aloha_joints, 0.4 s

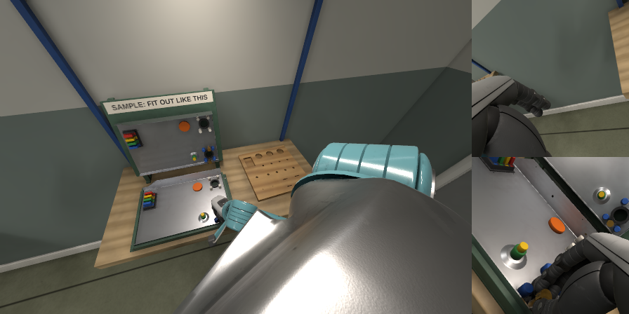R joints -23 18 -20 136 -20 -79 48, 286 -213 57, 2 3 -100, 94 -35 1, 7, tips 14 35 124, 24 57 125, 7 57 125. L joints 11 65 -5 144 49 -88 49, 361 302 255, 0 0 -100, -100 0 0, 96, tips 15 12 123, 21 -106 124, 4 -106 125. Torso joints 436. Base. Head -50 46. Camera 83 -61 633, 45 -53 -72, -76 -65 0
[0.188, 1.139, -0.089, 2.512, 0.849, -1.543, 0.858, 1.00, 0.015, 0.012, 0.123, 0.021, -0.106, 0.124, 0.004, -0.106, 0.125, -0.408, 0.311, -0.354, 2.380, -0.350, -1.371, 0.837, 0.07, 0.014, 0.035, 0.124, 0.024, 0.057, 0.125, 0.007, 0.057, 0.125, 0.436, 0.000, 0.000, 0.000, -0.869, 0.804]

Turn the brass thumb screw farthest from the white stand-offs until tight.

[0.190, 1.139, -0.089, 2.515, 0.851, -1.545, 0.859, 1.00, 0.015, 0.012, 0.123, 0.021, -0.106, 0.124, 0.004, -0.106, 0.125, -0.251, 0.029, -0.442, 2.225, -0.754, -1.795, 1.301, 0.00, 0.017, 0.053, 0.118, 0.022, 0.049, 0.122, 0.006, 0.050, 0.121, 0.435, 0.000, 0.000, 0.000, -0.869, 0.804]
